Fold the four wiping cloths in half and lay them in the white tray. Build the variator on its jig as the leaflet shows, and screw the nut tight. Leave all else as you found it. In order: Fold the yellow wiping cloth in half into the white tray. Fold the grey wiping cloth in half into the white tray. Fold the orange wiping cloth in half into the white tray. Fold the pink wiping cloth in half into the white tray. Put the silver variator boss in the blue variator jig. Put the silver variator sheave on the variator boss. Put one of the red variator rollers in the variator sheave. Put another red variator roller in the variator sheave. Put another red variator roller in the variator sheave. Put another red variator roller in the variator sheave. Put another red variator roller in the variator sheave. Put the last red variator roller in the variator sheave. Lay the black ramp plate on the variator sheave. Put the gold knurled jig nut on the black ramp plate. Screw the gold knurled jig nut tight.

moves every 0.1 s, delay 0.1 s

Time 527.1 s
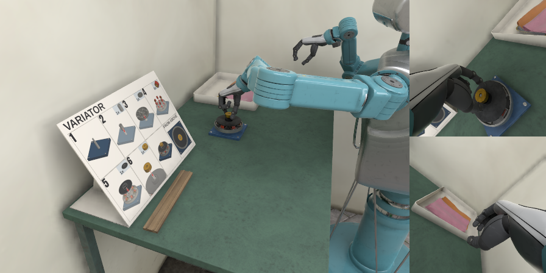C530 R607588576471594519422465552024t515527624i521566625m504566625e678606584 L522619504499600500587500451016t503475624i527432625m507455569e541561419

Lt508496499i494505499
Lt503490499i499511499
Lt501488498i501512498
Lt498490498
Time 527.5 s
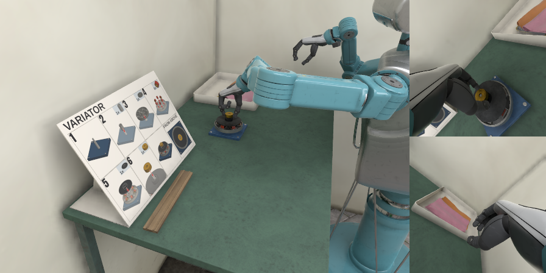C530 R607588576471594519422465552024t515527624i521566625m504566625e678606584 L522619504499600500587500451017t517476624i515433625m507455569e541561419

Lt497490498i502510498
Lt496490498i504510498
Lt495489498i506510497
Lt493488498i506511497
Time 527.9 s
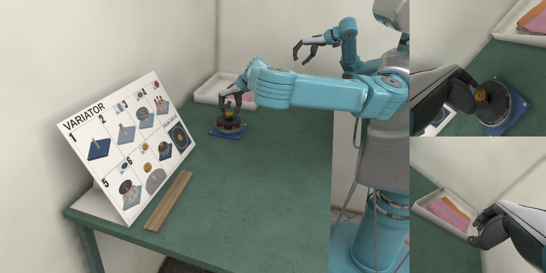C530 R607588576471594519422465552024t515527624i521566625m504566625e678606584 L522619504499600500587501451015t514475624i517434626m507455569e541561419

Lt494487498i506512497
Lt495486499i504513498
Lt497485499i503513498
Li500512498
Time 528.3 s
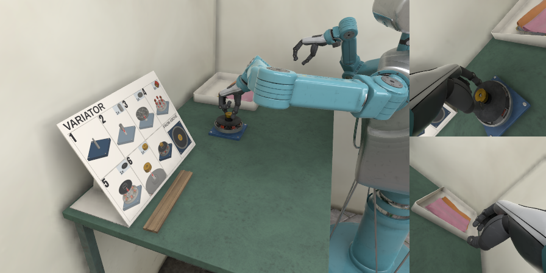C530 R607588576471594519422465552024t515527624i521566625m504566625e678606584 L522619504499600500587500451010t504472624i528438626m507455569e541561419

Lt495497500i504502500
Lt495500500i504498500
Lt496502500i503497500
Lt503506499i498493499
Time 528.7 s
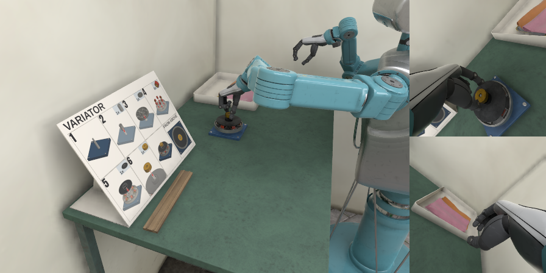C530 R607588576471594519422465552024t515527624i521566625m504566625e678606584 L522619504499600500587500451007t497470625i533439626m507455569e541561419

Lt511509500i489491500
Lt518509500i483491500
Lt516505499i484496500
Lt510499499i491502499
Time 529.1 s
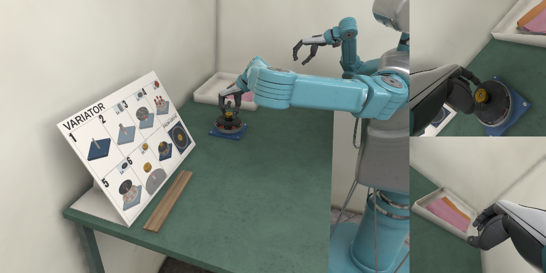C530 R607588576471594519422465552024t515527624i521566625m504566625e678606584 L522619504499600500587500451020t510478625i521430626m507455569e541561419

Lt504492499i497508499
Lt502489498i501512498
Lt499490498i502511498
Lt498491498
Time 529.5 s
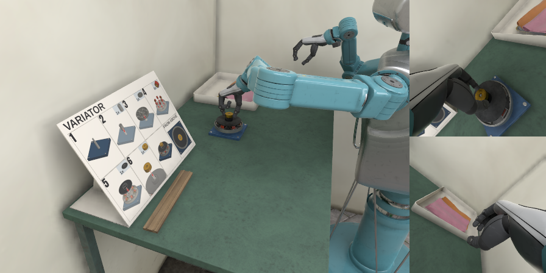C530 R607588576471594519422465552024t515527624i521566625m504566625e678606584 L522619504499600500587500451016t516475624i515433625m507455569e541561419

Lt496491498i503510498
Lt495490498i505510497
Lt494489498i506511497
Lt494487498i506512497
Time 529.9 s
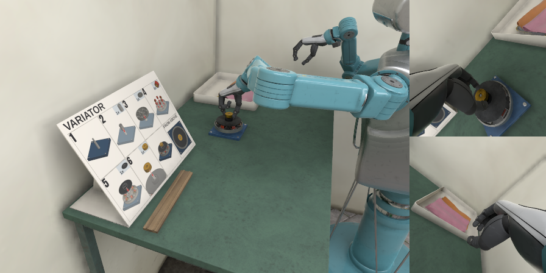C530 R607588576471594519422465552024t515527624i521566625m504566625e678606584 L522619504499600500587501451015t512475624i519434625m507455569e541561419

Lt495486499i505512498
Lt496485499i503513498
Li501513498
Lt496496500i504503500
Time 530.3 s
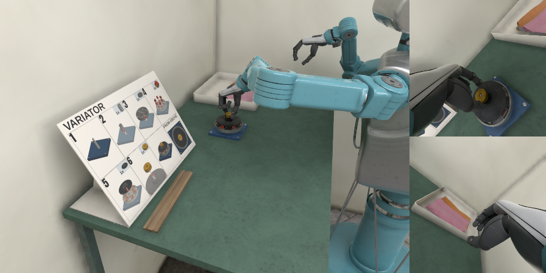C530 R607588576471594519422465552024t515527624i521566625m504566625e678606584 L522619504499600500587500451008t502470624i529439626m507455569e541561419

Lt495500500i504500500
Lt495501500i503497500
Lt500504500i500495500
Lt508508500i493492500
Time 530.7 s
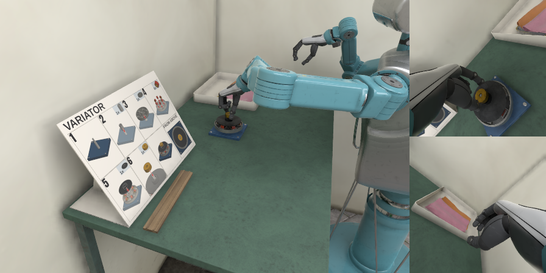C530 R607588576471594519422465552024t515527624i521566625m504566625e678606584 L522619504499600500587500451008t496470624i533438626m507455569e541561419

Lt516509500i485491500
Lt518508499i483493499
Lt513502499i488499499
Lt507495499i495506499
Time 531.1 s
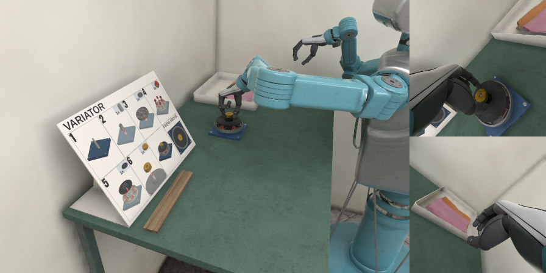C530 R607588576471594519422465552024t515527624i521566625m504566625e678606584 L522619504499600500587500451021t513479624i517429626m507455569e541561419

Lt502489499i500511499
Lt501488498i502512498
Lt498491498
Lt497491498i503510498
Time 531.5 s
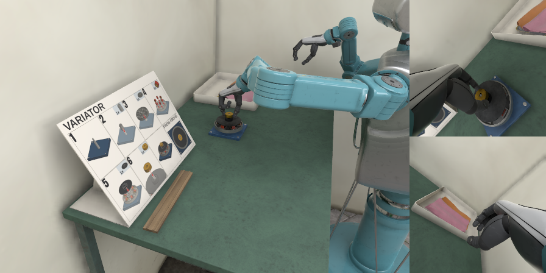C530 R607588576471594519422465552024t515527624i521566625m504566625e678606584 L522619504499600500587500451015t517475624i515433625m507455569e541561419

Lt495490498i504510497
Lt494489498i505511497
Lt494488498i506511497
Lt494487499i506512498
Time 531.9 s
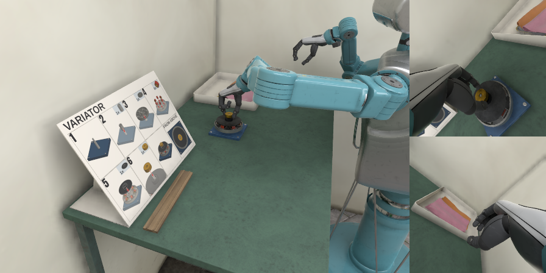C530 R607588576471594519422465552024t515527624i521566625m504566625e678606584 L522619504499600500587500451014t511475624i520435625m507455569e541561419

Lt496486499i505513498
Lt497486499i502513498
Lt500486498
Lt495498500i503500500
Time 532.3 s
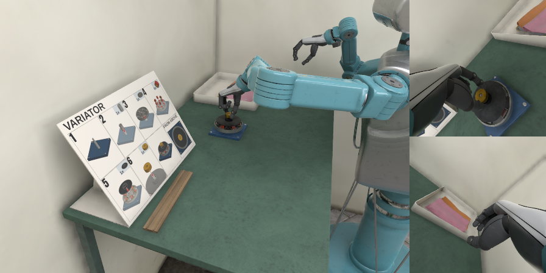C530 R607588576471594519422465552024t515527624i521566625m504566625e678606584 L522619504499600500587500451007t501469624i530440626m507455569e541561419

Lt495501500i504497500
Lt497503500i503496500
L500501500t505507500i497493500
Lt513510500i488491500
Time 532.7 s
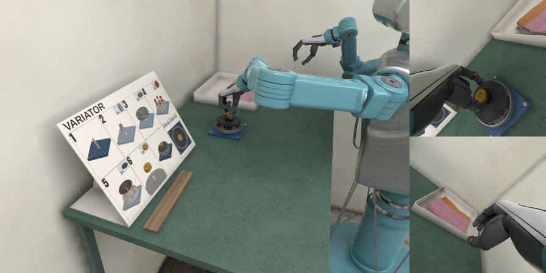C530 R607588576471594519422465552024t515527624i521566625m504566625e678606584 L522619504499600500587500451009t496470624i533437626m507455569e541561419

Lt518509500i482492500
Lt515505499i485497499
Lt509498499i492503499
Lt504491499i499510499
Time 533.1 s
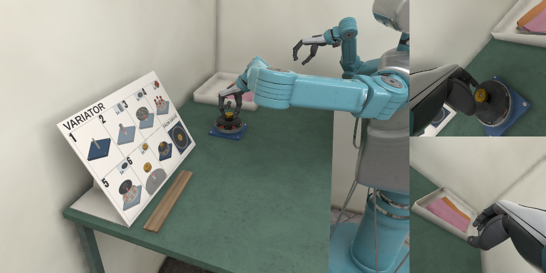C530 R607588576471594519422465552024t515527624i521566625m504566625e678606584 L522620504499600500587500451021t515479624i515430625m507455569e541561419

Lt501488498i501512498
Lt498490498i502511498
Lt497491498
Lt496490498i504510497
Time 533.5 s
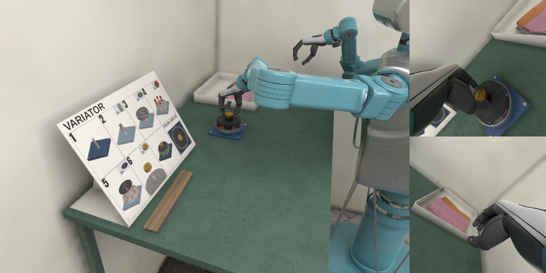C530 R607588576471594519422465552024t515527624i521566625m504566625e678606584 L522620504499600500587500451015t516475624i515433625m507455569e541561419

Lt495490498i505510497
Lt494488498i506511497
Lt494487499i506512498
Lt495486499i505513498
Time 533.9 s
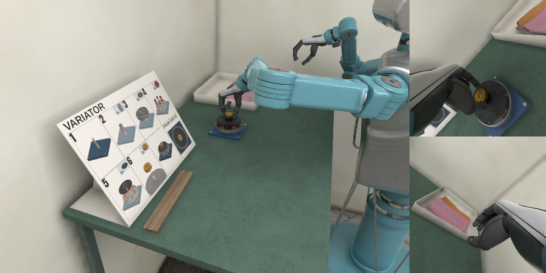C530 R607588576471594519422465552024t515527624i521566625m504566625e678606584 L522620504499600500587500451014t509474624i522435625m507455569e541561419

Lt497486499i503513498
Lt499486498i501512497
Lt496497500i504502500
Lt495500500i504498500
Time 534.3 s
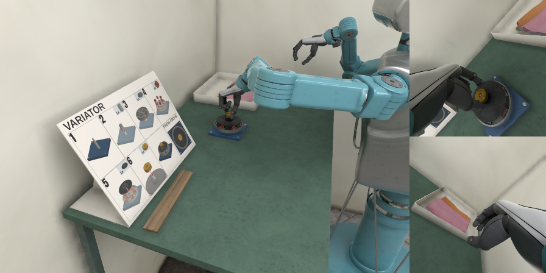C530 R607588576471594519422465552024t515527624i521566625m504566625e678606584 L522619504499600500587500451006t500469624i530440626m507455569e541561419

Lt496502500
Lt501505500i499494500
Lt509509500i491492500
Lt517510500i484491500
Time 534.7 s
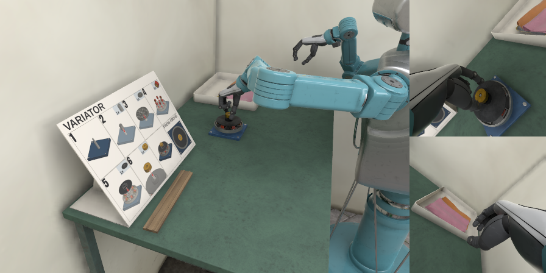C530 R607588576471594519422465552024t515527624i521566625m504566625e678606584 L522620504499600500587500451011t498471624i532436626m507455569e541561419

Lt518507500i484494500
Lt512501499i490500499
Lt505493499i496507499
Lt501488498i500512498
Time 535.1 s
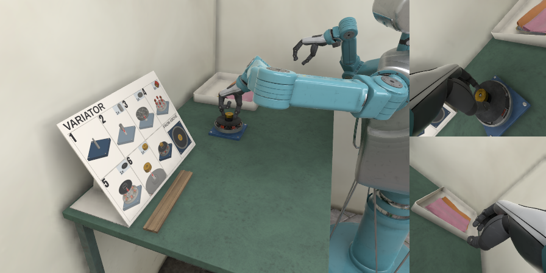C530 R607588576471594519422465552024t515527624i521566625m504566625e678606584 L522620504499600500587500451021t516478624i515430625m507455569e541561419

Lt498489498i501512498
Li502510498
Lt496491498i503510498
Lt495490498i505510497
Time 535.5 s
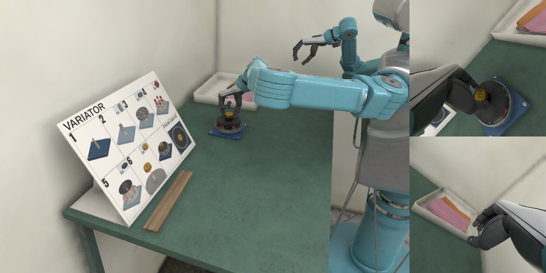C530 R607588576471594519422465552024t515527624i521566625m504566625e678606584 L522620504499600500587500451016t515475624i515433625m507455569e541561419

Lt494489498i506511497
Lt494487498i506512497
Lt495486499i505512498
Lt496486499i504513498
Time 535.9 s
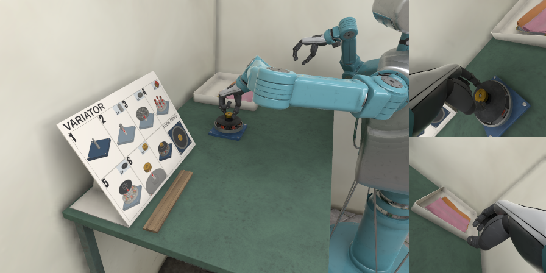C530 R607588576471594519422465552024t515527624i521566625m504566625e678606584 L522620504499600500587500451013t507473624i524436625m507455569e541561419

Lt498486499i502513498
Lt495496500i504503500
Lt495499500i504500500
Lt495501500i503497500
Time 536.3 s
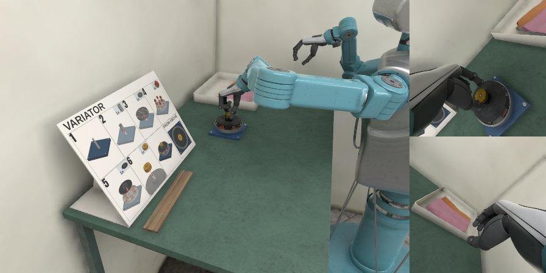C530 R607588576471594519422465552024t515527624i521566625m504566625e678606584 L522619504499600500587500451006t499469625i531440626m507455569e541561419

Lt499504500i501496500
Lt506508500i494492500
Lt515509500i487491500
Lt519508500i483493500
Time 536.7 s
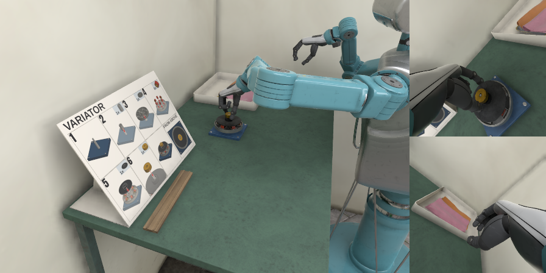C530 R607588576471594519422465552024t515527624i521566625m504566625e678606584 L522620504499600500587500451014t500474625i530434626m507455569e541561419

Lt515503499i487498499
Lt508496499i494505499
Lt502490498i499510498
Lt500488498i501512498
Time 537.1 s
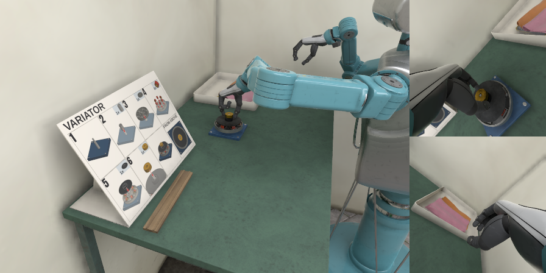C530 R607588576471594519422465552024t515527624i521566625m504566625e678606584 L522620504499600500587500451018t517477624i515432625m507455569e541561419

Lt497490498
Li503510498
Lt495490498i504510498
Lt495489498i506511497
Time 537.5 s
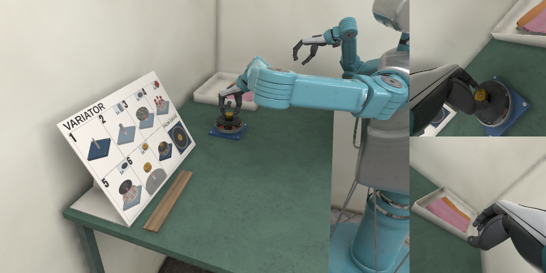C530 R607588576471594519422465552024t515527624i521566625m504566625e678606584 L522620504499600500587500451016t515475624i516433625m507455569e541561419

Lt494488498i506512497
Lt494487498i505512497
Lt495486499i504513498
Lt497486499i502513498
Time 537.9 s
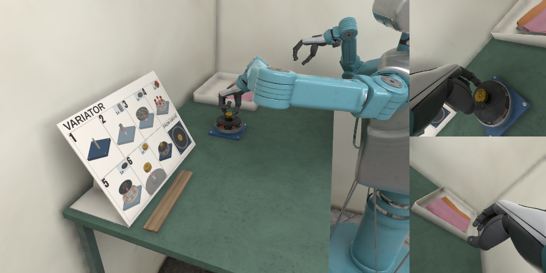C530 R607588576471594519422465552024t515527624i521566625m504566625e678606584 L522620504499600500587500451012t506473624i525436625m507455569e541561419

Lt500486499i501512498
Lt496498500i504501500
Lt494501500i504498500
Lt496502500i503496500
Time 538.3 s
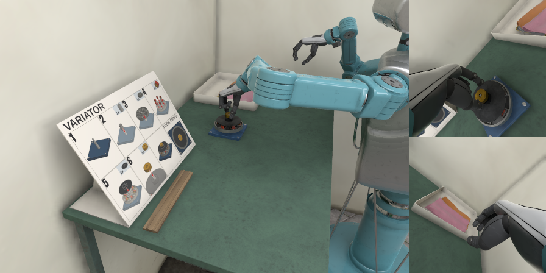C530 R607588576471594519422465552024t515527624i521566625m504566625e678606584 L522619504499600500587500451006t499469624i532440626m507455569e541561419

Lt503506500i498493500
Lt512509500i490491500
Lt518509500i483492500
Lt516505499i484496499
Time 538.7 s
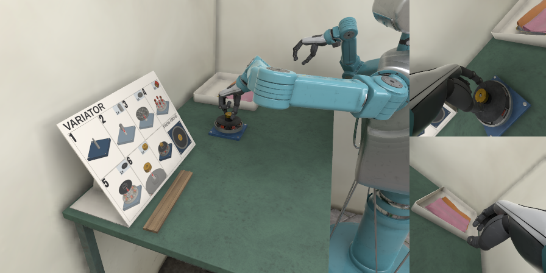C530 R607588576471594519422465552024t515527624i521566625m504566625e678606584 L522620504499600500587500451017t504475625i527432626m507455569e541561419

Lt510499499i491502499
Lt504492499i497508499
Lt502489498i501512498
Lt498490498i501511498
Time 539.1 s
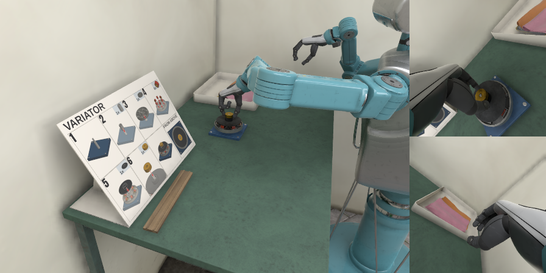C530 R607588576471594519422465552024t515527624i521566625m504566625e678606584 L522620504499600500587500451017t516476624i515432625m507455569e541561419

Li502510498
Lt496490498i503510498
Lt495489498i505511497
Lt494488498i506511497
Lt494487498i507512497
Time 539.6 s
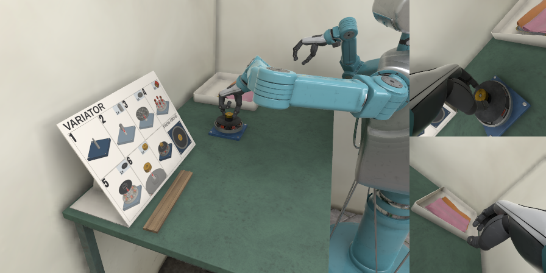C530 R607588576471594519422465552024t515527624i521566625m504566625e678606584 L522620504499600500587501451016t513475624i517433625m507455569e541561419

Lt495486499i505513498
Lt497485499i504513498
Lt499486499i501513498
Lt496496500i504503500
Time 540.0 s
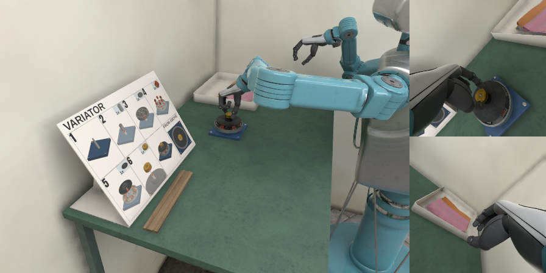C530 R607588576471594519422465552024t515527624i521566625m504566625e678606584 L522619504499600500587500451009t503471624i528438626m507455569e541561419

Lt495500500i504499500
L499501500t495502500i503497500
Lt500504500i500495500
Lt508508500i493492500
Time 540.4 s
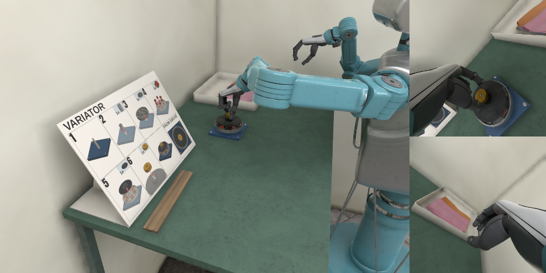C530 R607588576471594519422465552024t515527624i521566625m504566625e678606584 L522620504499600500587500451007t497470625i533439626m507455569e541561419

Lt516509500i485491500
Lt518508499i483493499
Lt513502499i488499499
Lt507495499i495506499
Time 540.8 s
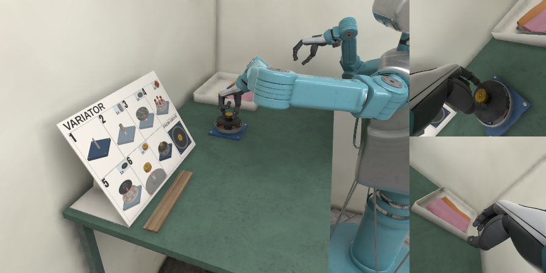C530 R607588576471594519422465552024t515527624i521566625m504566625e678606584 L522620504499600500587500451020t510478625i520430626m507455569e541561419

Lt502489499i500511499
Lt501488498i501512498
Lt498490498
Lt497490498i503510498
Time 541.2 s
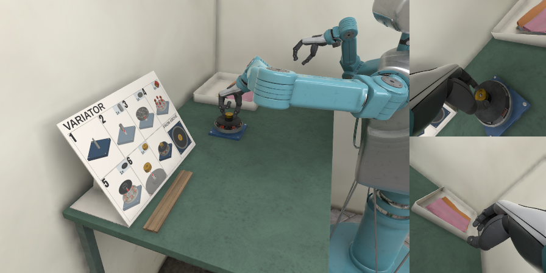C530 R607588576471594519422465552024t515527624i521566625m504566625e678606584 L522620504499600500587500451016t517476624i515433625m507455569e541561419

Lt495490498i504510498
Lt494488498i506511498
Lt493487498i506511497
Lt494486498i506512497
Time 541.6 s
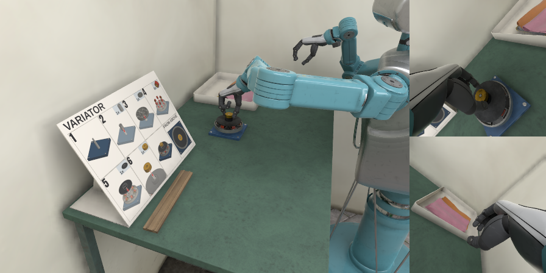C530 R607588576471594519422465552024t515527624i521566625m504566625e678606584 L522620504499600500587501451015t511475624i520434626m507455569e541561419

Lt495485498i504513497
Lt498485499i502513498
Lt500486499
Lt496498500i504501500
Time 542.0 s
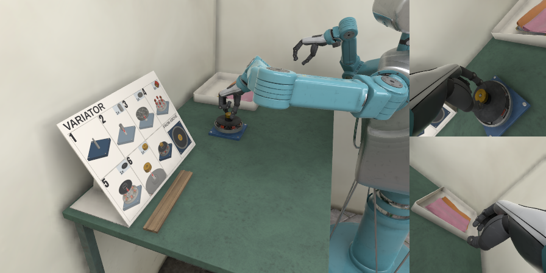C530 R607588576471594519422465552024t515527624i521566625m504566625e678606584 L522620504499600500587500451007t501470624i529440626m507455569e541561419

Lt495501500i504497500
Lt497503500i503496500
Lt504507500i497492500
Lt513509500i488491500
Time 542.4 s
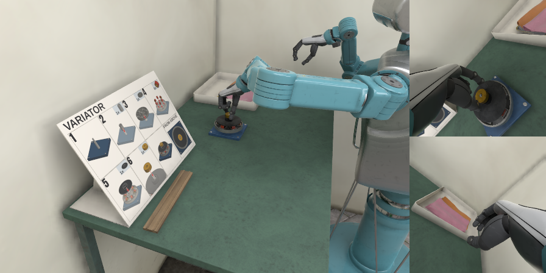C530 R607588576471594519422465552024t515527624i521566625m504566625e678606584 L522620504499600500587500451009t496471625i533438626m507455569e541561419

Lt518509500i482492500
Lt515504499i485497499
Lt509498499i492503499
Lt504491498i499509498
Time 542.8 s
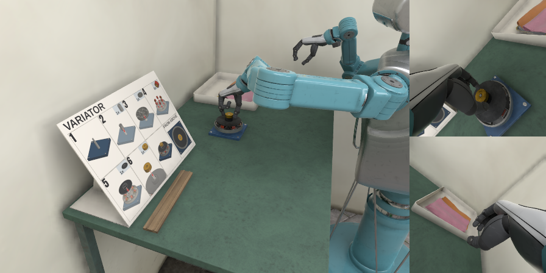C530 R607588576471594519422465552024t515527624i521566625m504566625e678606584 L522620504499600500587500451021t515479625i515430625m507455569e541561419

Lt501488498i501512498
Lt499489498i502511498
L500500500t497490498
Lt496490498i504510498
Lt495489498i505510498
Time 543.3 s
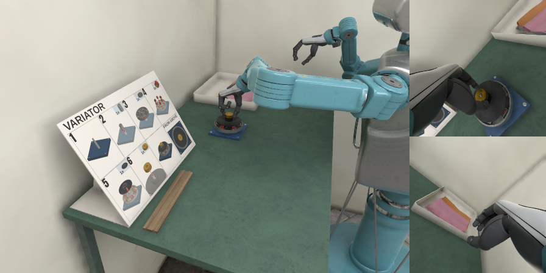C530 R607588576471594519422465552024t515527624i521566625m504566625e678606584 L522620504499600500587501451016t515476624i516434625m507455569e541561419

Lt494488499i506511498
Lt494486499i506512498
Lt495485499i505513498
Lt497485498i503513497
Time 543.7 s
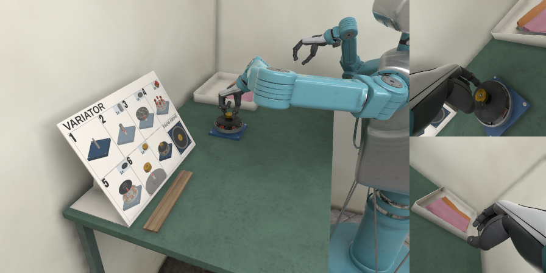C530 R607588576471594519422465552024t515527624i521566625m504566625e678606584 L522620504499600500587501451012t506473625i525436626m507455569e541561419

Lt499486498i500512497
Lt496497500i504502500
Lt495501500i504498500
Lt496502500i504497500
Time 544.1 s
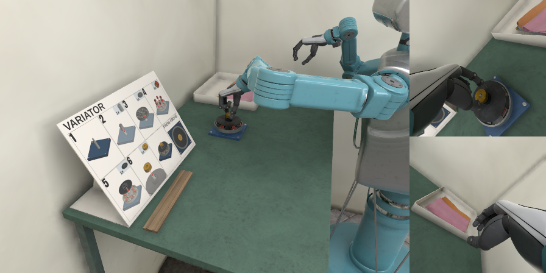C530 R607588576471594519422465552024t515527624i521566625m504566625e678606584 L522620504499600500587500451006t499469625i531440626m507455569e541561419

Lt501505500i499494500
Lt509508500i491492500
Lt517509500i484492500
Lt518507500i484494500
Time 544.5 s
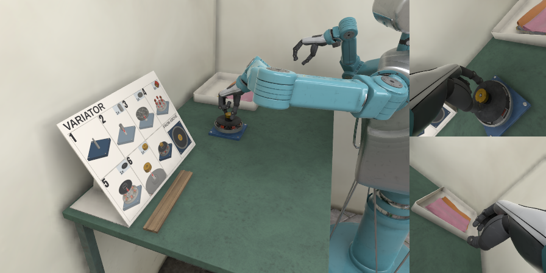C530 R607588576471594519422465552024t515527624i521566625m504566625e678606584 L522620504499600500587500451015t502475625i528433626m507455569e541561419

Lt512501499i489500499
Lt506494499i496507499
Lt501488498i500512498
Lt498489498i501512498
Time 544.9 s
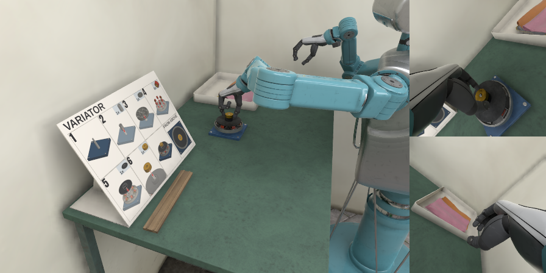C530 R607588576471594519422465552024t515527624i521566625m504566625e678606584 L522620504499600500587500451018t517477624i515432625m507455569e541561419

Li502510498
Lt497490498i503510498
Lt496489498i505510498
Lt494488498i506511497
Lt493487498i506512497
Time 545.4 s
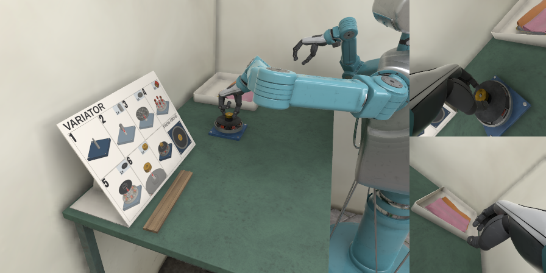C530 R607588576471594519422465552024t515527624i521566625m504566625e678606584 L522620504499600500587501451016t513475624i518434626m507455569e541561419

Lt494486498i505513497
Lt496485499i504513498
Lt499485499i502513498
Lt496496500i504503500
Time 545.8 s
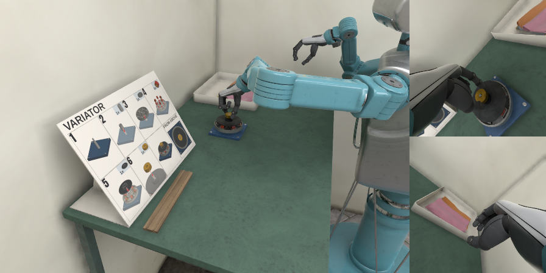C530 R607588576471594519422465552024t515527624i521566625m504566625e678606584 L522620504499600500587500451009t502471624i528439626m507455569e541561419

Lt495499500i504500500
Lt495501500i504497500
L500501500t498503500i501496500
Lt506507500i494492500
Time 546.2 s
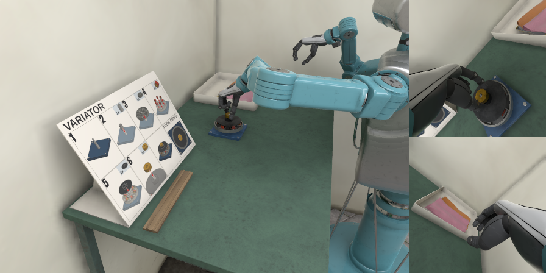C530 R607588576471594519422465552024t515527624i521566625m504566625e678606584 L522620504499600500587500451008t496470625i534439626m507455569e541561419

Lt515509500i486491500
Lt519508500i482493500
Lt515504499i487498499
Lt508497499i494505499
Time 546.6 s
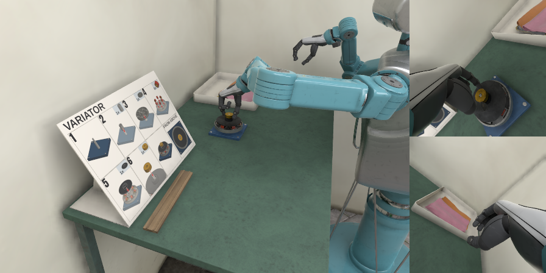C530 R607588576471594519422465552024t515527624i521566625m504566625e678606584 L522620504499600500587500451021t512478625i518429626m507455569e541561419

Lt502490498i499510498
Lt500488498i501512498
Lt498490498
Lt497490498i503510498
Lt496490498i504510498
